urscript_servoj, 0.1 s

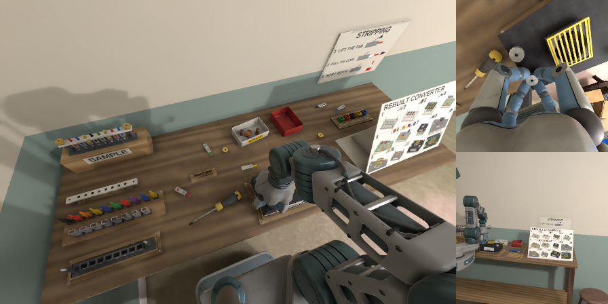R joints -56 -34 -13 141 0 52 165, 152 361 105, 0 0 -100, 27 -96 0, 18, tips 0 -19 157, 19 0 157, 0 18 157, -18 0 157. Torso joints 579. Base. Head 70 58. Camera -36 228 697, 18 50 -85, 94 -34 0
servoj([-0.9790, -0.5926, -0.2278, 2.4642, -0.0036, 0.9071, 2.8732])
rq_move(226)
set_thumb([0.000, -0.019, 0.157])
set_index([0.019, 0.000, 0.157])
set_middle([0.000, 0.018, 0.157])
set_ring([-0.018, 0.000, 0.157])
set_torso([0.579])
set_base([0.000, 0.000, 0.0000])
set_head([1.2204, 1.0117])

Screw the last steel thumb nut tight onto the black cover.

servoj([-0.9660, -0.6129, -0.2261, 2.4557, -0.0038, 0.9141, 2.7934])
rq_move(224)
set_thumb([0.000, -0.021, 0.157])
set_index([0.021, 0.000, 0.157])
set_middle([0.000, 0.020, 0.157])
set_ring([-0.020, 0.000, 0.157])
set_base([0.000, 0.000, -0.0001])
set_head([1.2191, 1.0119])
